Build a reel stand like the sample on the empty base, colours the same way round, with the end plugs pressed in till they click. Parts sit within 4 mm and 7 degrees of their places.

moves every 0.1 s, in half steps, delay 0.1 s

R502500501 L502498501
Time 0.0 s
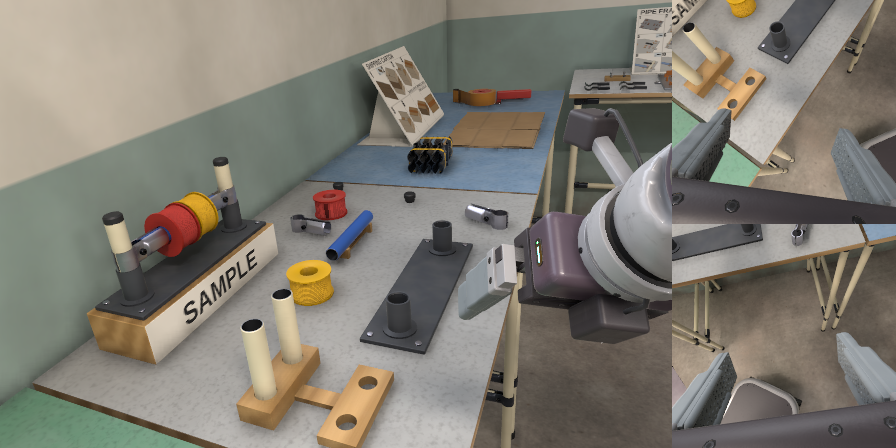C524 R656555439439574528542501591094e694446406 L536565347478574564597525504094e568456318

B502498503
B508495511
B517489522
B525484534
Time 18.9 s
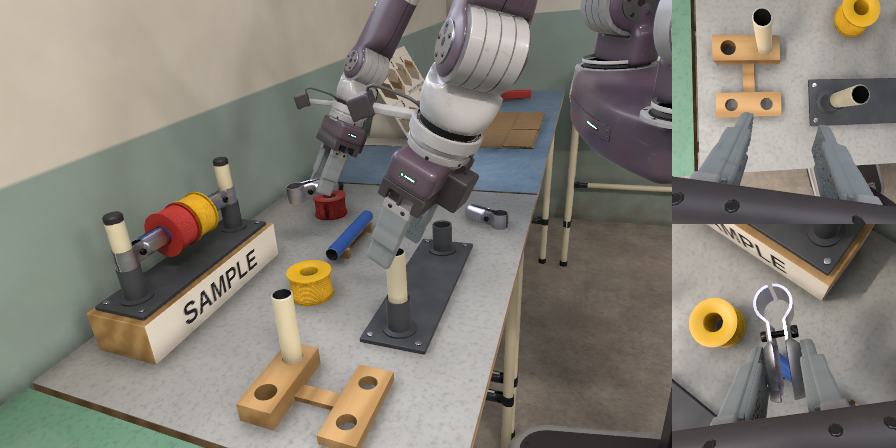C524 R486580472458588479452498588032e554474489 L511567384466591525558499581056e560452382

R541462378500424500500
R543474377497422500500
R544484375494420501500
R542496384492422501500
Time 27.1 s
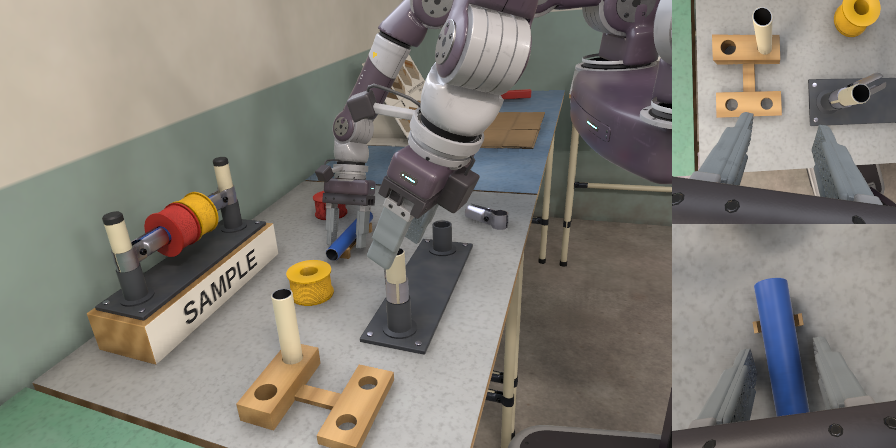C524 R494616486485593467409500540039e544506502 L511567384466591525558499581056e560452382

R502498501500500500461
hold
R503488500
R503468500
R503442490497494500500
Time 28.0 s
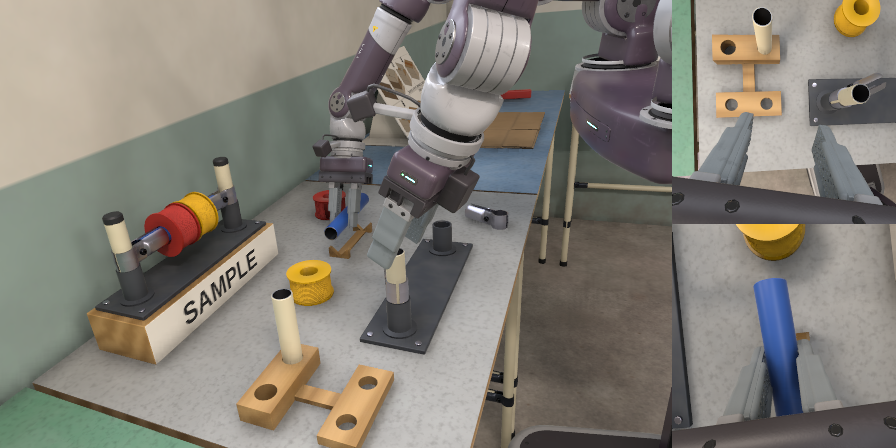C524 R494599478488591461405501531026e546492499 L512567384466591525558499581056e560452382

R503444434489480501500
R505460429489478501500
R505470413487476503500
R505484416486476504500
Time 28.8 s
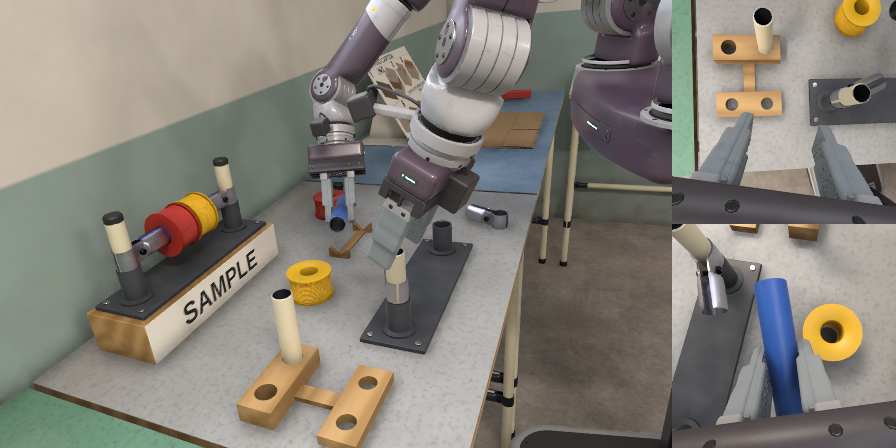C524 R494588451498584446400500504026e546493488 L511567384466591525558499581056e560452382

R503498503
hold
R510504501502500501500
R523514501504500501500
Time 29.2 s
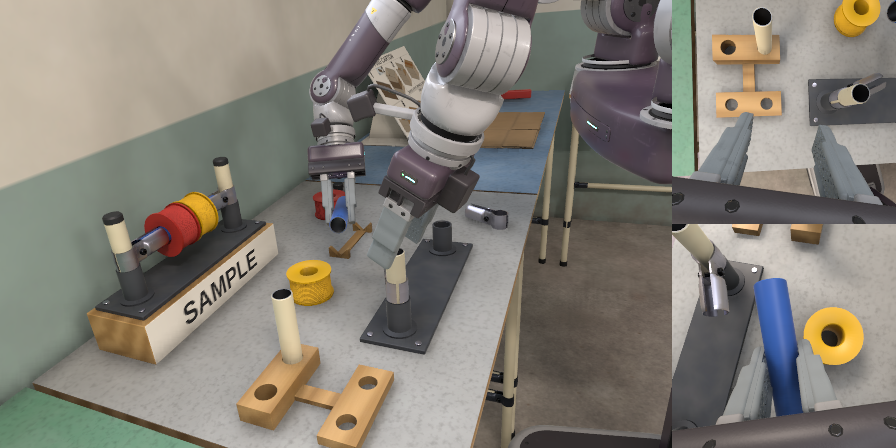C524 R494588452498584446400500503026e547493488 L511567384466591525558499581056e560452382

R540528502508500499500
R556538502511498499500
R565546500513498500500
R564544498513498500500
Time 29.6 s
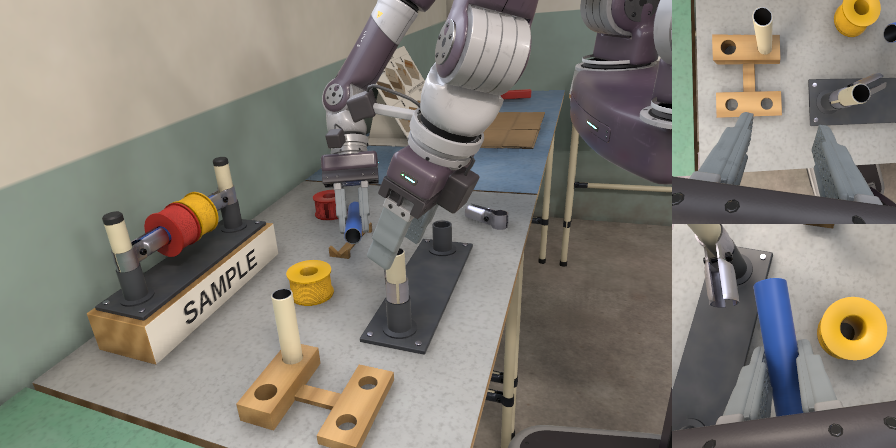C524 R503595451499587451400500502026e548491485 L511567384466591525558499581056e560452382

R554538501510498501500
R541528501507498501500
R528518500506500499500
R517508498
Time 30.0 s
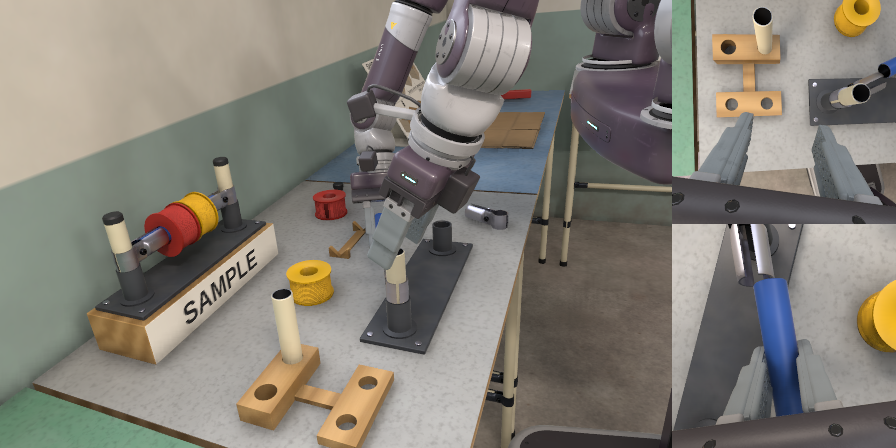C524 R513603451499590457400500501026e549491482 L511567384466591525558499581056e560452382

R509502495
R506498490
R503496487
R502496486
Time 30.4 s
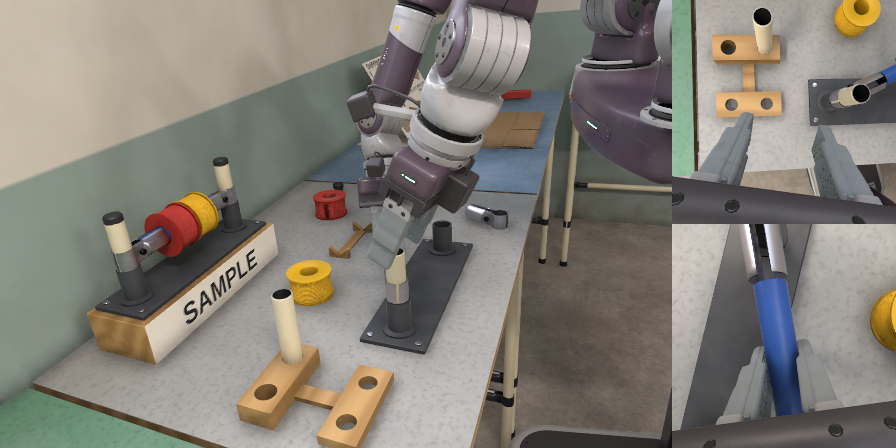C524 R514604449499591458400500501026e549491480 L511567384466591525558499581056e560452382

R501496483
R502496478
R503496474
R503496469
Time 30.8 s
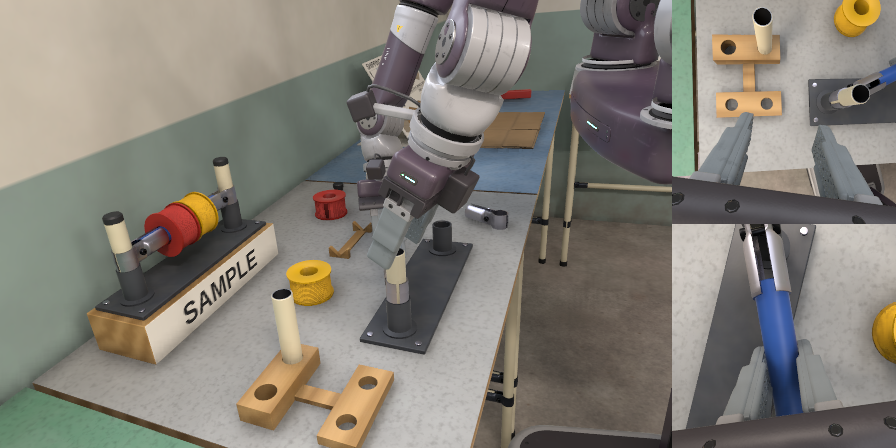C524 R514604445499591458400500501026e550492477 L511567384466591525558499581056e560452382

R503496469
R502496476
R503498484497498500500
R501500493494500501500
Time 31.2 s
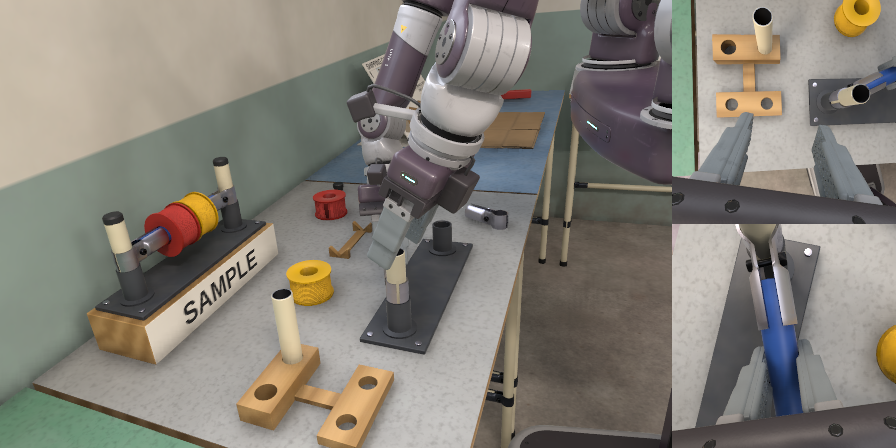C524 R514603439499591458400500501026e550492474 L511567384466591525558499581056e560452382

R501500498492500501500
R502500501492500501500
R502498501494500501500
hold
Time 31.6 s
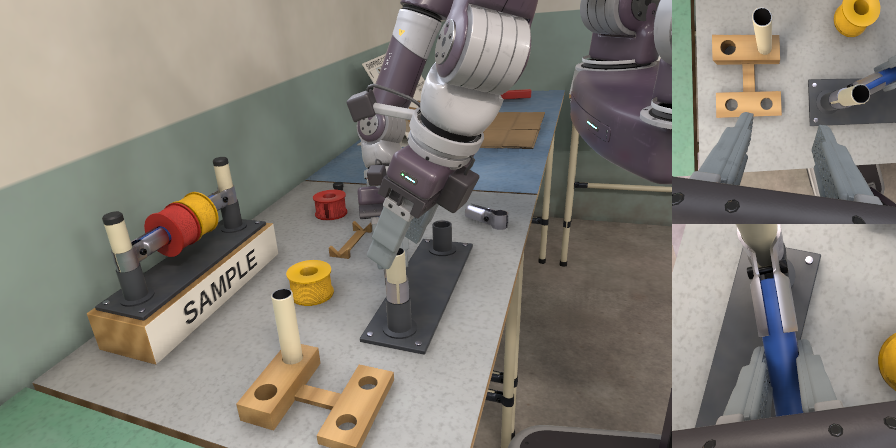C524 R514604438499589454400500501026e550494475 L511567384466591525558499581056e560452382

hold
R503498500497500500540
R503498500497500500540
R503498500499500502540
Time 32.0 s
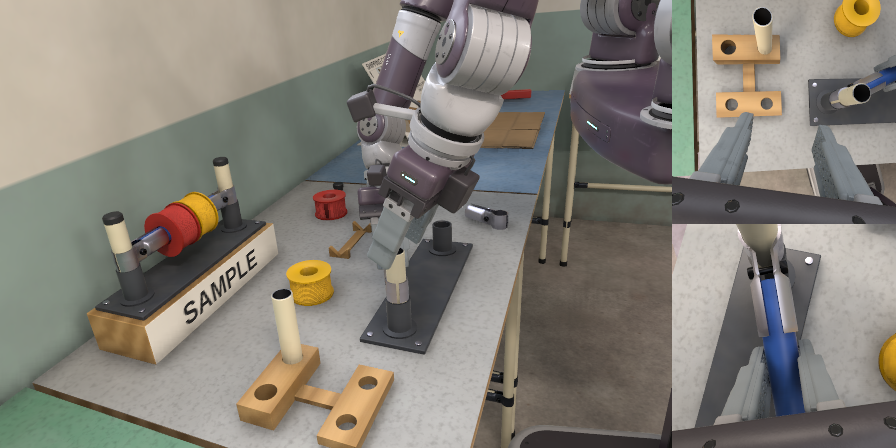C524 R514604438499588453400500501060e550494475 L512567384466591525558499581056e560452382

R502498501500500500534
hold
hold
R503494503
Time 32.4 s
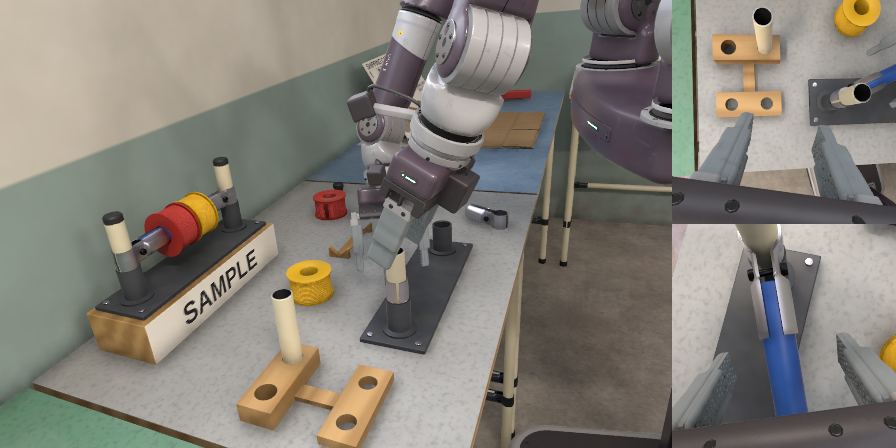C524 R514604438499588453400500501094e550494475 L511567384466591525558499581056e560452382

R503478505
R503460513499502502500
R498446527500508503500
R493442543502518504500
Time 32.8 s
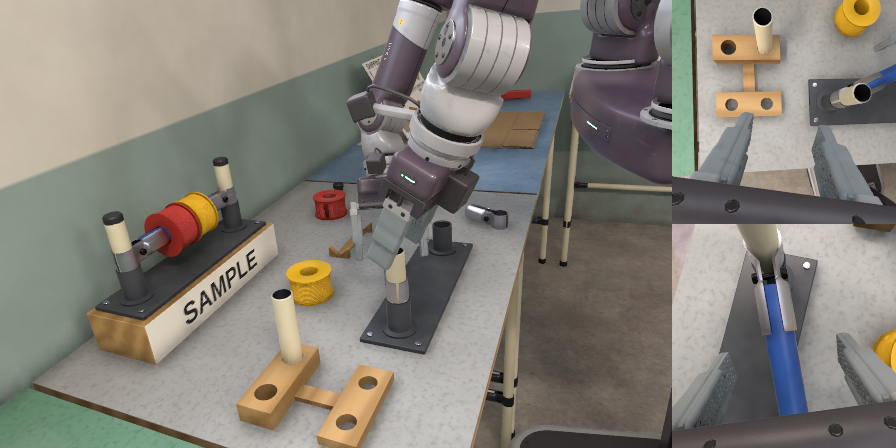C524 R514597441497588453400499503094e552487477 L511567384466591525558499581056e560452382

R481448570501536508500
R473456598498550512500
R470468618496554515500
R467476626494552513500
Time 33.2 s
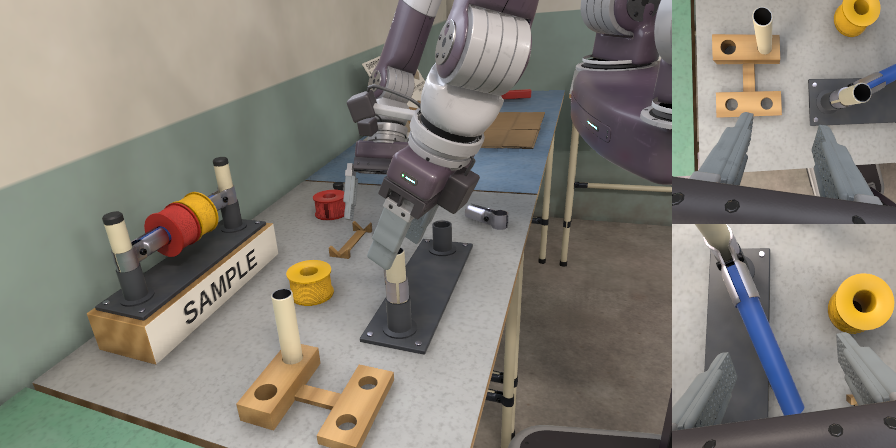C524 R509588459476587456406491534094e556477488 L512567384466591525558499581056e560452382

R466486631493546512500
R465492630491542514500
R465500630488540514500
R466506631487540513500
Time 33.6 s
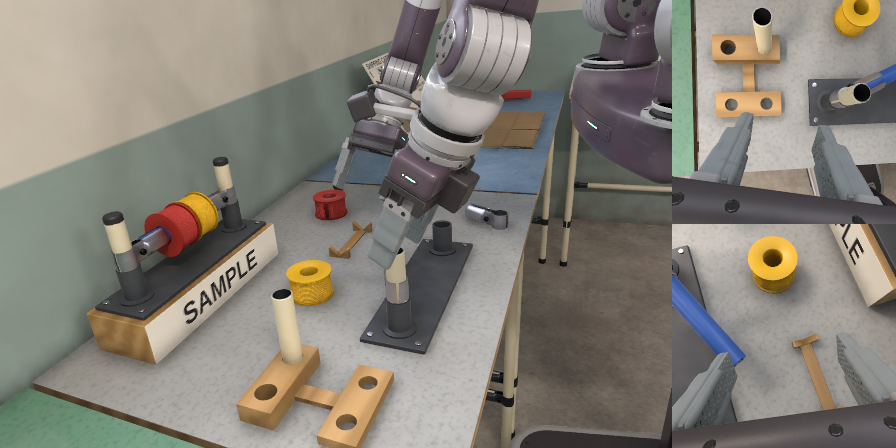C524 R502586485455581461423487562094e559478504 L511567384466591525558499581056e560452382

R469512631486538514500
R468516629484536516500
R469522628482536516500
R469528625479536516500
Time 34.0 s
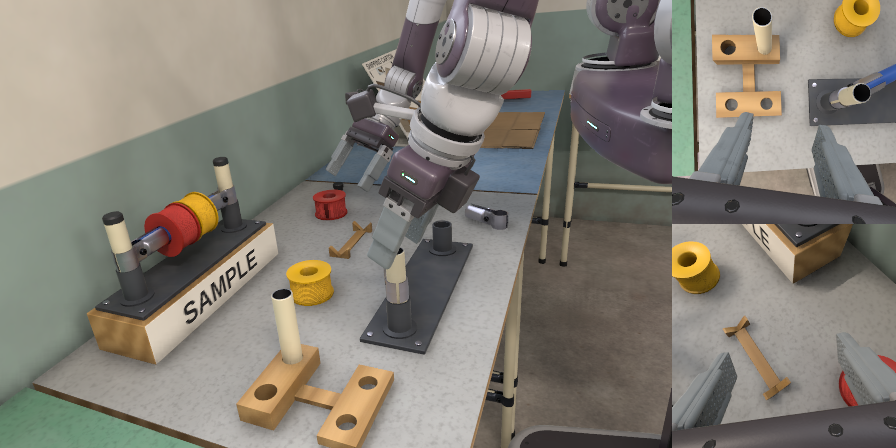C524 R495590512438571466443490581094e560487520 L512567384466591525558499581056e560452382

R472532615479534516500e498572571
R475534602480530515500e499570564
R483530574484524513500
R489522548487516510500
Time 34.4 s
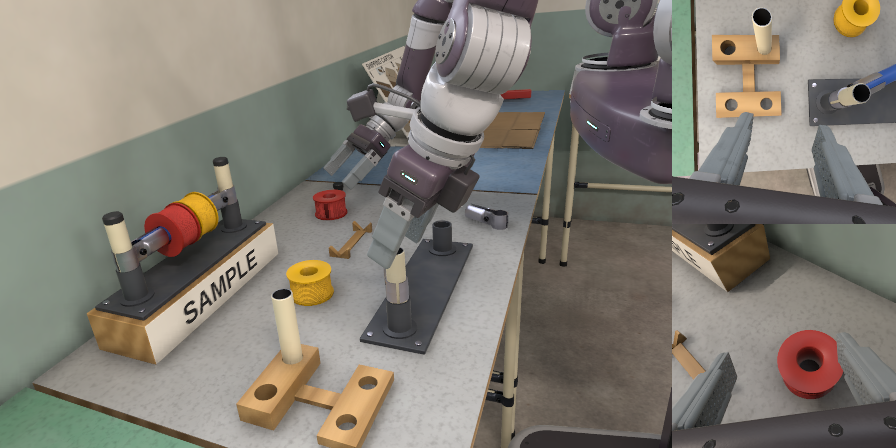C524 R490597532425560470462498592094e560500533 L511567384466591525558499581056e560452382

R496510523492510506500
hold
R502498501
R500498500502500501500
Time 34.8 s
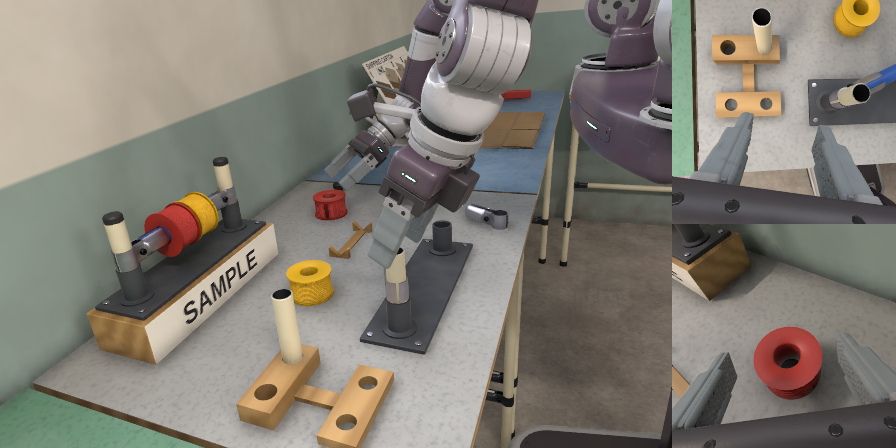C524 R489598535423557472466500594094e561504535 L512567384466591525558499581056e560452382

hold
hold
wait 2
R501496498
hold
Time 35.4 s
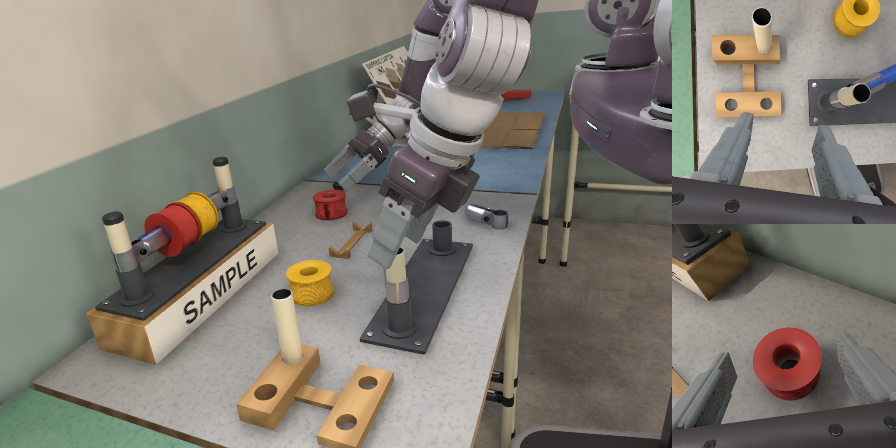C524 R489598535422556472466500594094e561504535 L512567384466591525558499581056e560452382

R503498497
hold
hold
hold
R496508499
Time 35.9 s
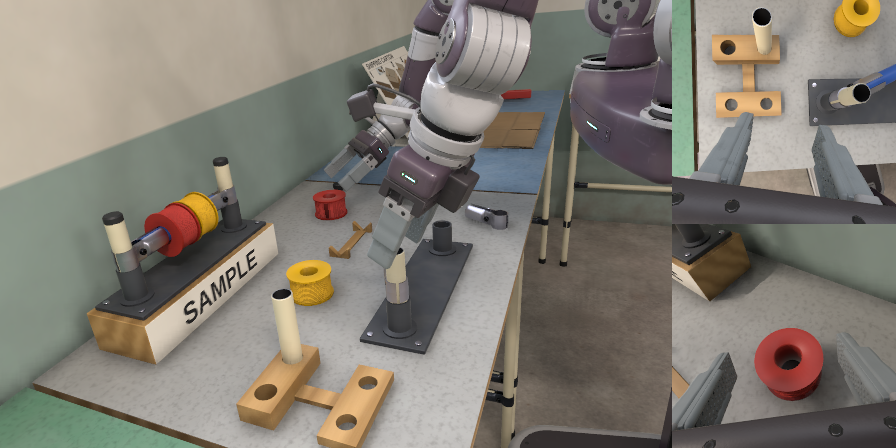C524 R489598535422556472466500594094e561504535 L512567384466591525558499581056e560452382

R488520495500500497500
R481534492
R478544492
R478550492
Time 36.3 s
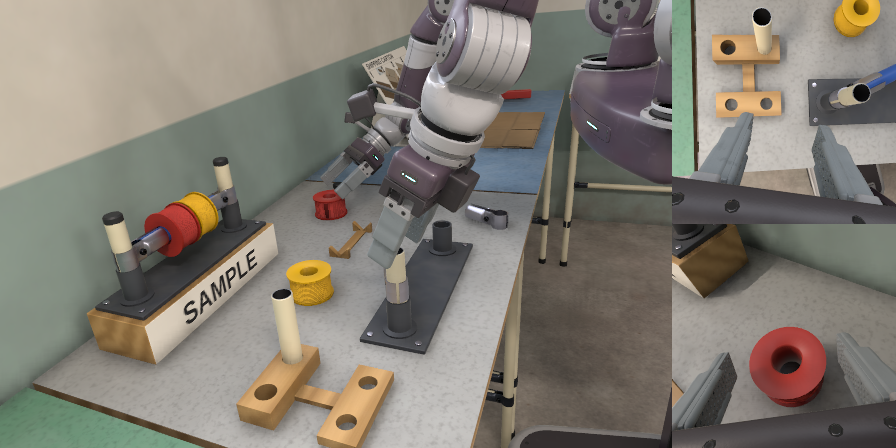C524 R485605533423558471465500594094e558511534 L512567384466591525558499581056e560452382

R479550491
R485540493
R491528495
R497514497
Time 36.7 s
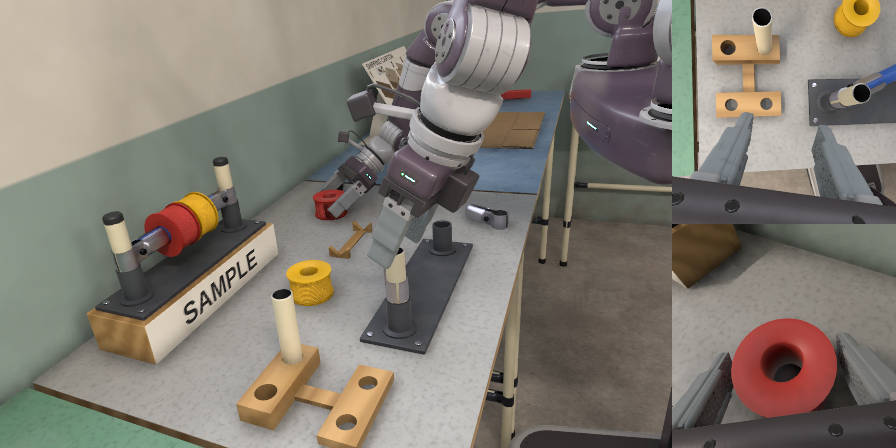C524 R481614532423558471465500594094e557521532 L511567384466591525558499581056e560452382

hold
hold
hold
R502498501500500500460
R502498501500500500460
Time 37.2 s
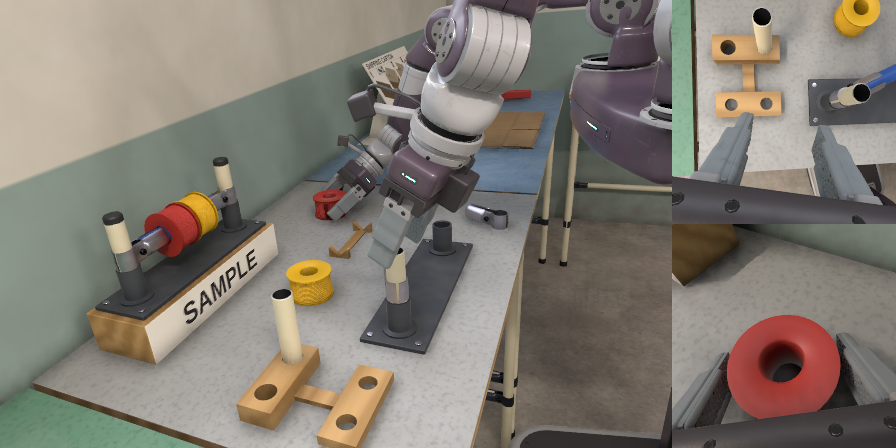C524 R481615532423557472466500594094e557522532 L512567384466591525558499581056e560452382

R500498500500500500460
R501498498500500500490
R503488497498500499490
R503470497495502496490
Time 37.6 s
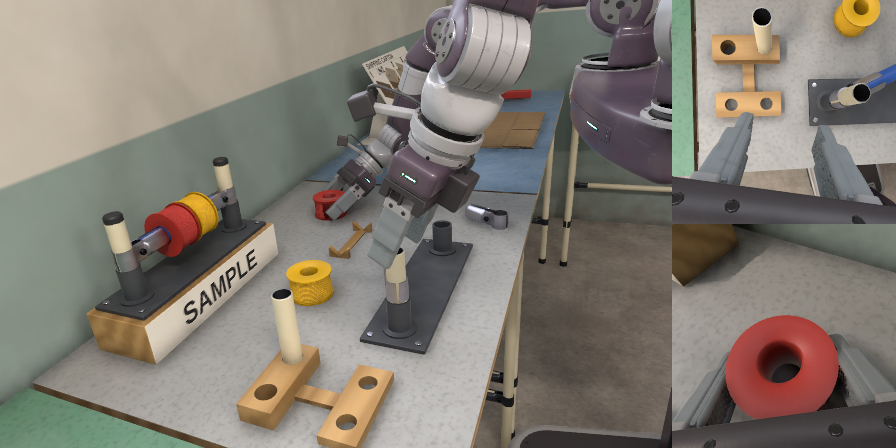C524 R481614532424558471466501594081e556521532 L511567384466591525558499581056e560452382

R503454487482510485500
R509448471460520467500
R513450453446528452500
R515456445442532444500
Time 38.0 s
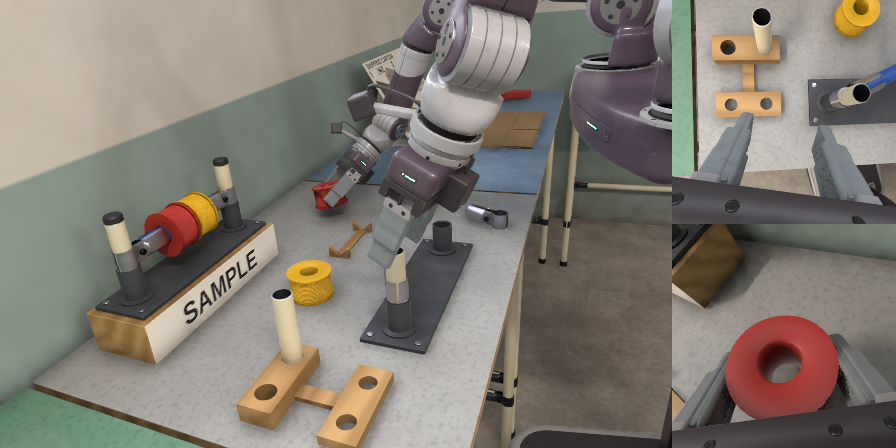C524 R483605526432565466482530594081e555508530 L512567384466591525558499581056e560452382

R516462438445536441500
R518466432448536441500
R517468426452538442500
R520472420455538439500
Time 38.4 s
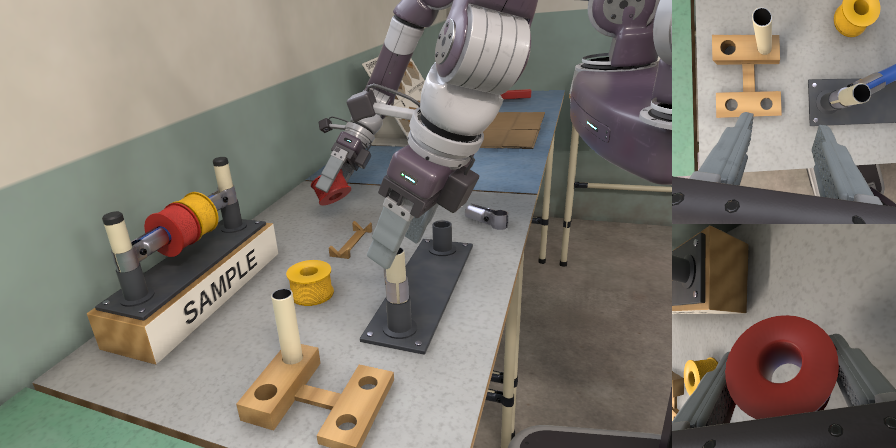C524 R485598513450574456525561575081e551498524 L511567384466591525558499581056e560452382

R519476414457540436500
R522482411460542433500
R523488407462544430500
R523494407465546424500
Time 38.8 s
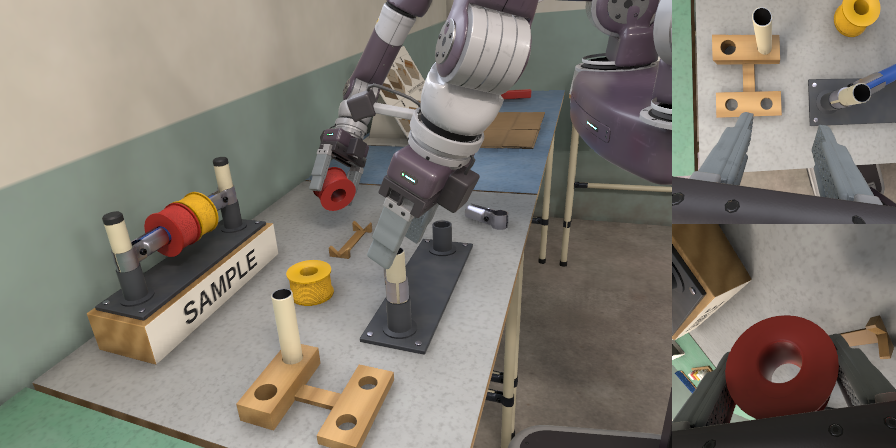C524 R489594495471578445572556542081e548495516 L511567384466591525558499581056e560452382

R522500411469546422500
R523506420475544424500
R520508436480538434500
R515506457487528450500
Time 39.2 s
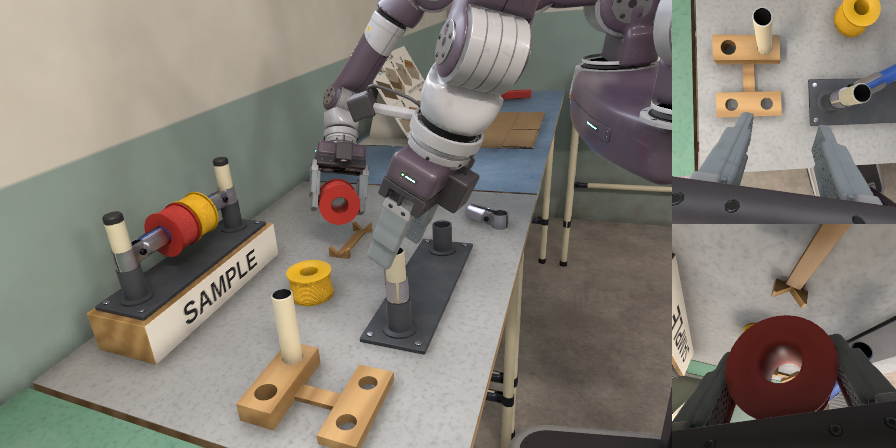C524 R493595478494577436599513506081e545502508 L511567384466591525558499581056e560452382

R509504476492518470500
hold
hold
hold
